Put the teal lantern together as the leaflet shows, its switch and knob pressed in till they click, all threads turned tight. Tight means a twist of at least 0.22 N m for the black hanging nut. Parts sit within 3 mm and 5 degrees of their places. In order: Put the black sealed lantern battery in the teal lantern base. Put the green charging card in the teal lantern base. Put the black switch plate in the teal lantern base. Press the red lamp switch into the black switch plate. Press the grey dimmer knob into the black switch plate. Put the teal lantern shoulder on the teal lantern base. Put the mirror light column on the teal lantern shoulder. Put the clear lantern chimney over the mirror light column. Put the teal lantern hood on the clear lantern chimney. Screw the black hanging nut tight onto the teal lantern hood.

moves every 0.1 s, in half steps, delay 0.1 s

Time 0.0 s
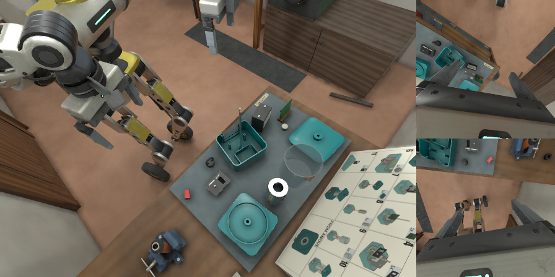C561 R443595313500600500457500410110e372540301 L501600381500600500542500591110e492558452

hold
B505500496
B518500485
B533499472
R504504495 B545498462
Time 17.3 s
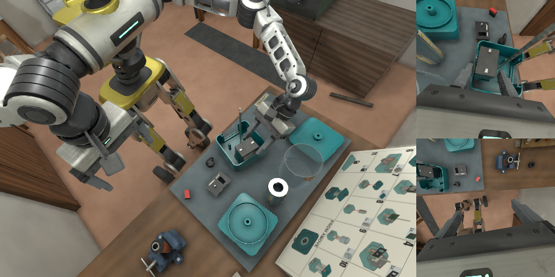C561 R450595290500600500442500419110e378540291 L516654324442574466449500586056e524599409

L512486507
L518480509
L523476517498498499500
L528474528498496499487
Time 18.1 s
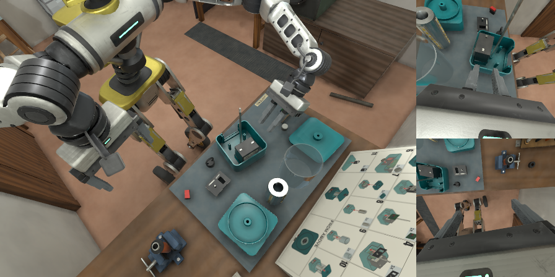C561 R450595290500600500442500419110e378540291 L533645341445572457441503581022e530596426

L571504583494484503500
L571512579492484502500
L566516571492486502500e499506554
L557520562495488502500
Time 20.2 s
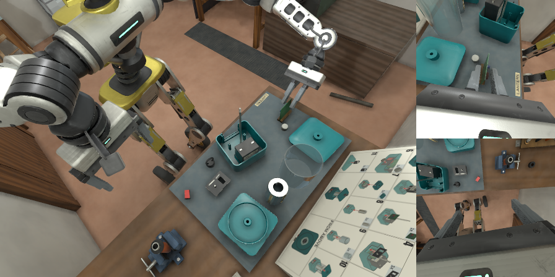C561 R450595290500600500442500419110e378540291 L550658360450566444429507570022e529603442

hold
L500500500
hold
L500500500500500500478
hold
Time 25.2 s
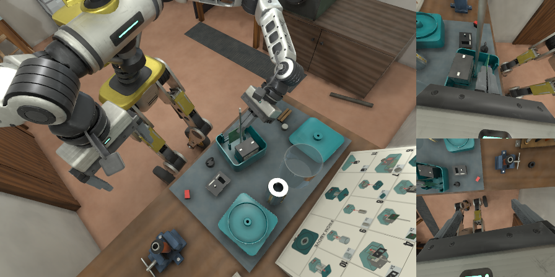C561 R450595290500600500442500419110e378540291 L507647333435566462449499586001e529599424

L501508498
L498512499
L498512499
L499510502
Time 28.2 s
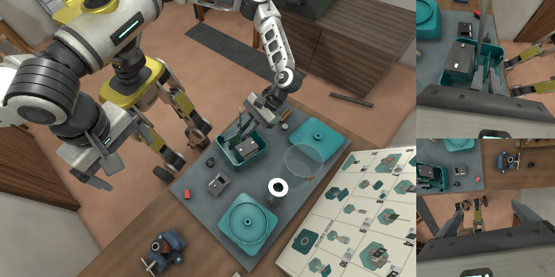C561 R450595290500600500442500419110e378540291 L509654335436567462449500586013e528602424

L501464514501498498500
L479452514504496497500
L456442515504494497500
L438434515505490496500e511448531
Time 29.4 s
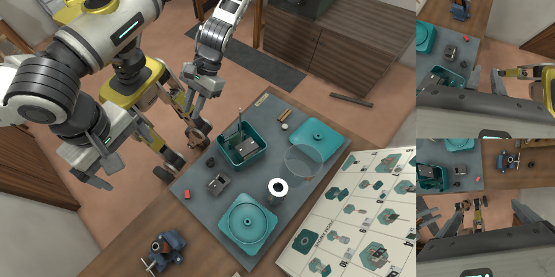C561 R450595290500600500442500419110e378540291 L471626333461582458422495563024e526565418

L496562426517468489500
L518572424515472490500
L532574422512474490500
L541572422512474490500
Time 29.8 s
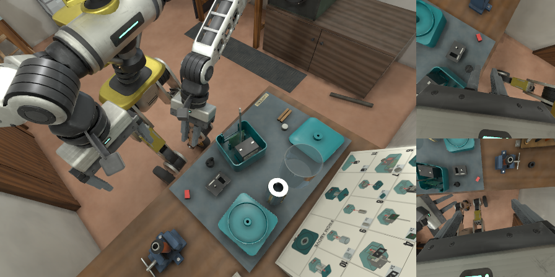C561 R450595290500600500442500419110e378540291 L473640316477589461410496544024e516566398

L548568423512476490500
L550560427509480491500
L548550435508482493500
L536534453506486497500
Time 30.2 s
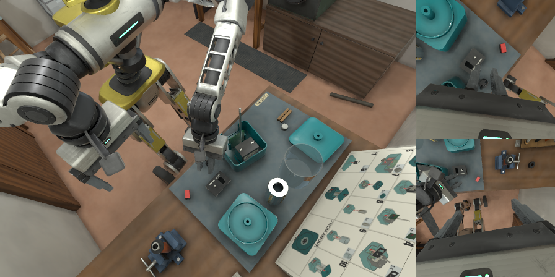C561 R450595290500600500442500419110e378540291 L483653300489593466404499529024e508577384

L524520472504492497500
L514510487501496498500
hold
hold
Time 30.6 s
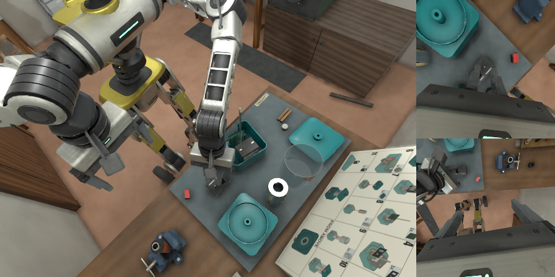C561 R450595290500600500442500419110e378540291 L486656297491594467403500525024e505580381

hold
L501504498
L501508498
L500518496
L501526494
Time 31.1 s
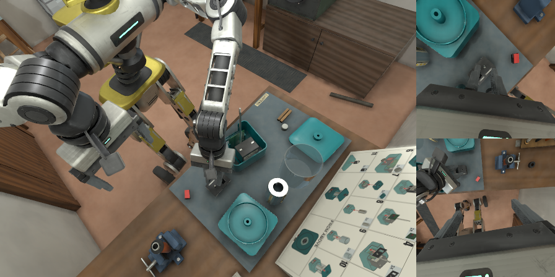C561 R450595290500600500442500419110e378540291 L486657296491594467403500525024e504582381

L499530493
L498530495
L497522496
L499512497
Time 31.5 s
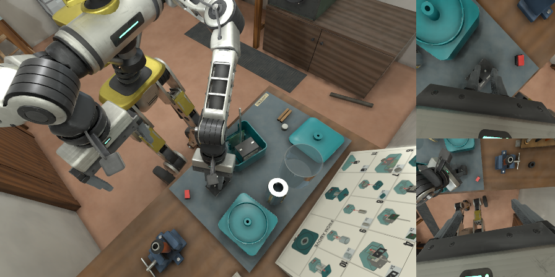C561 R450595290500600500442500419110e378540291 L486664295491594467403500525024e502587379

hold
hold
hold
L500500500500498500476
hold
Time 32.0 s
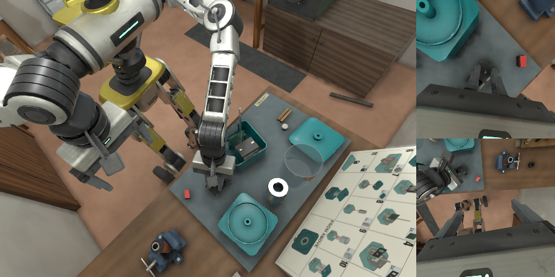C561 R450595290500600500442500419110e378540291 L486665295491594467403500525024e502587379

L500500500
hold
hold
hold
L500496500
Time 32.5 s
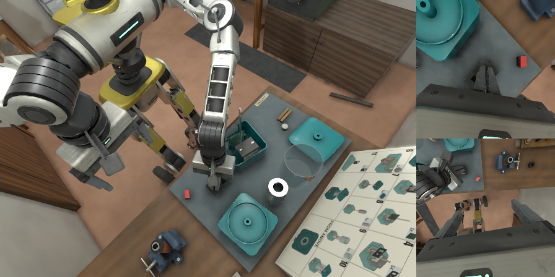C561 R450595290500600500442500419110e378540291 L486665295491594467403500524004e502587379

L500490500
L497480501498502499500
L490470502495506502500
L471460503487516507500
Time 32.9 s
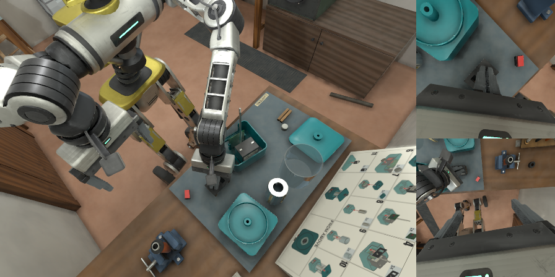C561 R450595290500600500442500419110e378540291 L485661295491593465404500526004e504584380

L452454506476526512500
L438450515461536513500
L431444520449542516500
L443442526438540510500e556494569
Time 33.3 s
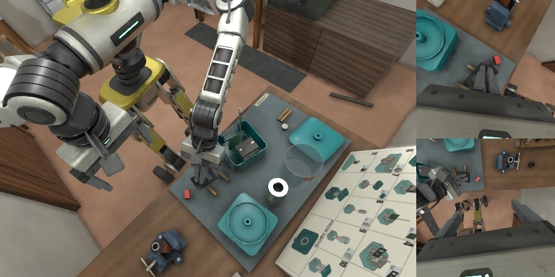C561 R450595290500600500442500419110e378540291 L471648298468575442415505553004e514581390

L460446533435530506500e548494564
L477460531451520503500e540518557
Re502500501 L491476525466510500500e534562555
L501484519471504498500
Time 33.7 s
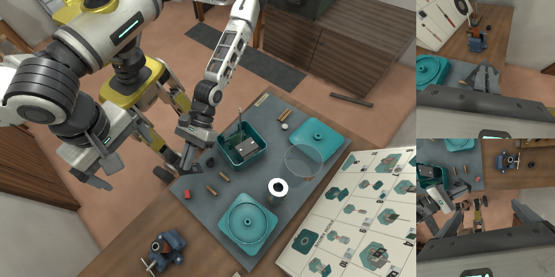C561 R450595290500600500442500419110e378540291 L467640304459553426422522559004e523586404

L507484517472502497500
L506484519473502495500
L512484524468498492500
L529482536456490488500
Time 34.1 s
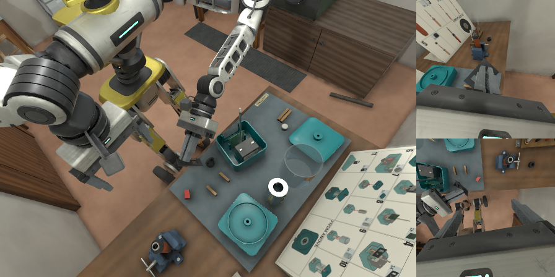C561 R450595290500600500442500419110e378540291 L468636309460537416424538553004e526605417

L541482547452486484500
L544490546456482481500
L542500540465480481500
L540506539470478480500
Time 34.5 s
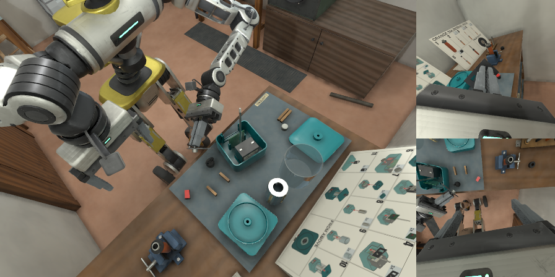C561 R450595290500600500442500419110e378540291 L477634318475512404426561527004e516631439

L542508540473476479500
L546514545474472477500
L547520548476468473500
L548526550478464473500
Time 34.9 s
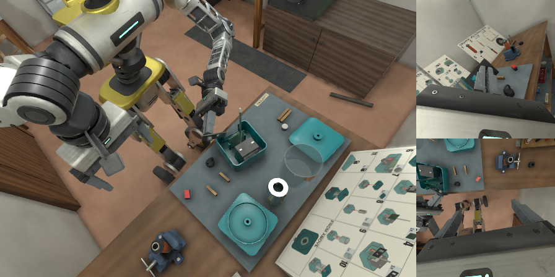C561 R450595290500600500442500419110e378540291 L489638330500494400438579495004e492649455

L544534553483460473500
L541540551486462475500
L527536535490472481500
L513528518494484490500
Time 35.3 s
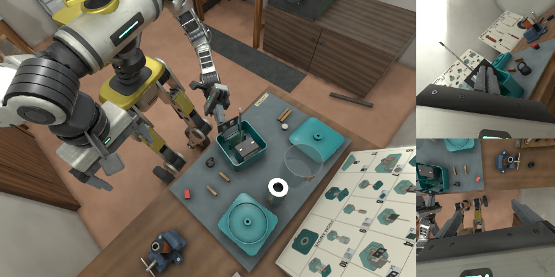C561 R450595290500600500442500419110e378540291 L496645339520484403455586476004e469655463

L504518505
L502508501500498500500
hold
hold
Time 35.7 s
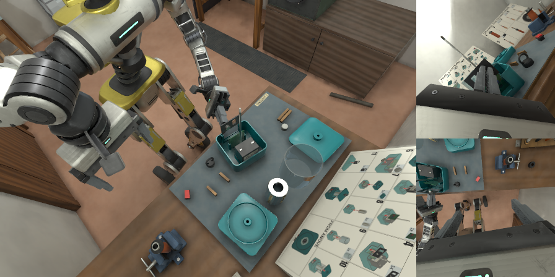C561 R450595290500600500442500419110e378540291 L497647340523483404457587474004e467655463

hold
L499502497
L500504496e514498499
L499506497499502502500e516498500
L499510497e509498500
L498510499e507500499
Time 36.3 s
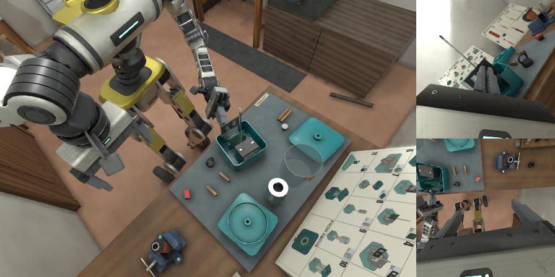C561 R450595290500600500442500419110e378540291 L497648339522483404456586474004e469655463

L500508500e506498501
L499506502e504498502
L498502504e503498504
L498502504497500505500e504498505
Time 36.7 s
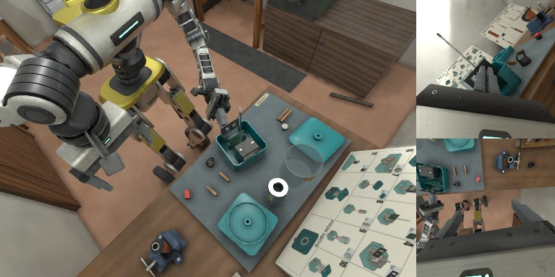C561 R450595290500600500442500419110e378540291 L496650340522483404456586474004e470655463

L500500504492500511500e510498503
L503502504493500510500
L505502503497500505500
L504502502e512496504
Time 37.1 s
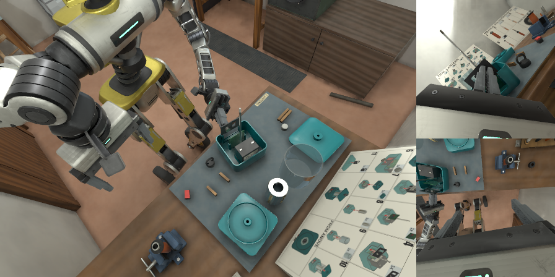C561 R450595290500600500442500419110e378540291 L497650340524480405451582470004e471654463

L502504501504500497500
L500508500506500492500
L498512499505500491500
L499512497504500493500e512496499
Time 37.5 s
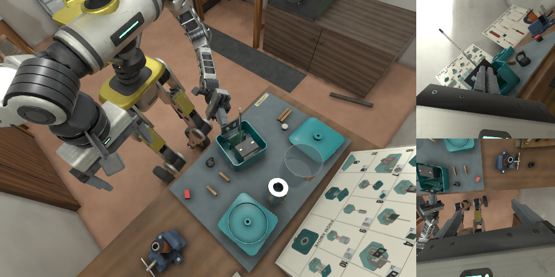C561 R450595290500600500442500419110e378540291 L497652340523482404454585473004e473654464

L499510497503500495500e514496499
L499510497
L498510499
L498510499
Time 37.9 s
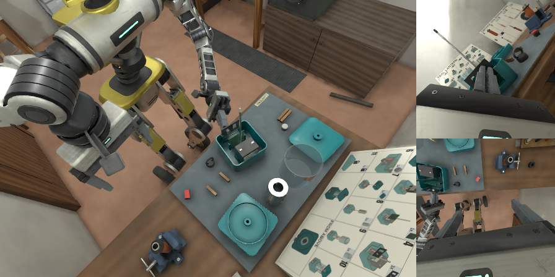C561 R450595290500600500442500419110e378540291 L497654340522482404457586474004e475653463

L500510500
L500510500
L500510500
L501510498
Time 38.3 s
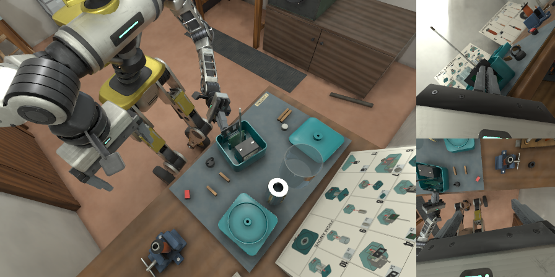C561 R450595290500600500442500419110e378540291 L497656340523482404456586474004e476653463

L500510500
L500510500
L500512500
L500512500
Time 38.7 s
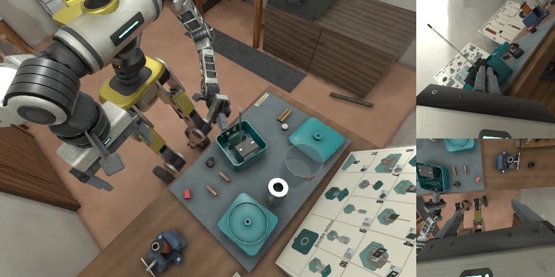C561 R450595290500600500442500419110e378540291 L497659340522482404457586474004e477653463

L500510500
L500510500
L500510500
hold
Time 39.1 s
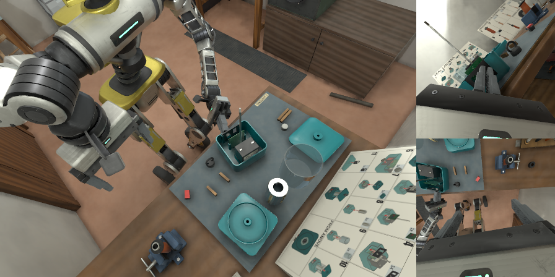C561 R450595290500600500442500419110e378540291 L497661340522482404456586474004e477653462

hold
L500502500503500499511
hold
L500500500500500500500
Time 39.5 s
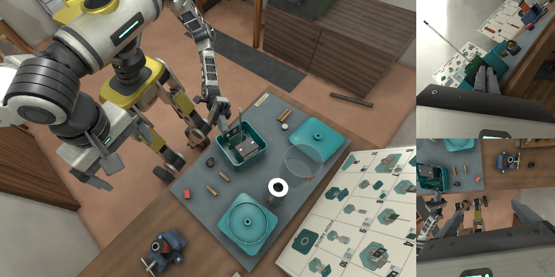C561 R450595290500600500442500419110e378540291 L496661340522483404457586474015e477653462

hold
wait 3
R497500496
R493500492498504499500
R487500486498508499500
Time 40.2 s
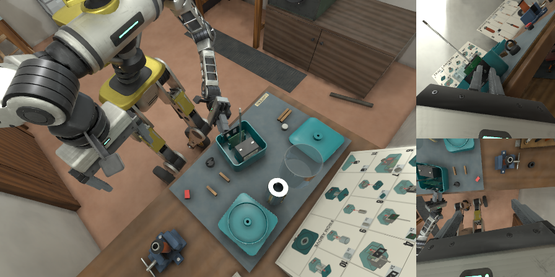C561 R449595288500600499440500420110e377540291 L497661340522483404457586474015e477653462

R478500482498512499500
R471502473496516498500e473508504
R465504468496518498500e467508507
R461506468496520498500e461514504
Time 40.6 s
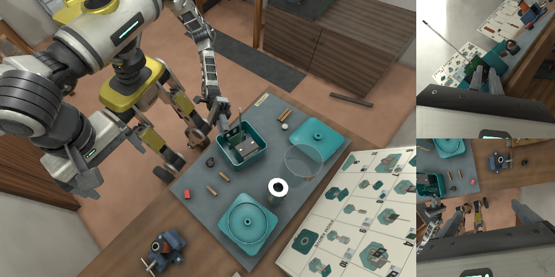C561 R443596282502600497431499428110e371542291 L497661340522483404457586474015e477653462

R455508465496522498500e458520503
R451514465496524498500e456526502
R449520468498526499500e453532502
R450524471501528498500e454538501
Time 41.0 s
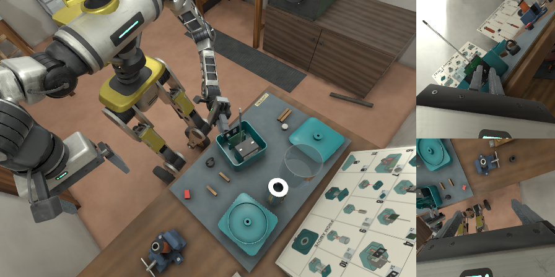C561 R433599276503600495420499440110e361548292 L496661340522483404457586474015e477653462

R452530475502526496500e457544500
R457538479502524496500e460550499
R465544486504524497500e466556496
R474548493505522498500e474558493
